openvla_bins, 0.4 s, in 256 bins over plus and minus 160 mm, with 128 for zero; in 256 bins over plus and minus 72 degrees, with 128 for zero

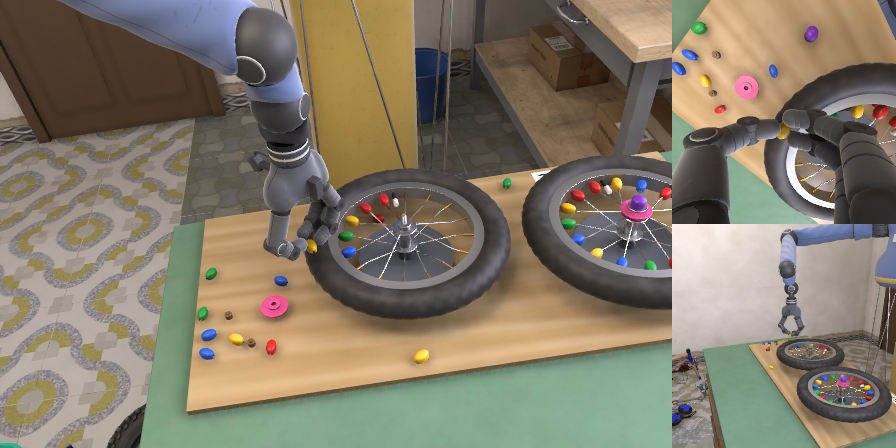R -47 32 965, 11 73 68, 63 -58 52, 5, tips 0 -16 158, 15 8 158, -15 15 161. Camera 789, -11 -73 -67

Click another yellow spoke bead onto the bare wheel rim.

150 130 125 133 163 160 0 128 128 128 128 128 128 128 127 127
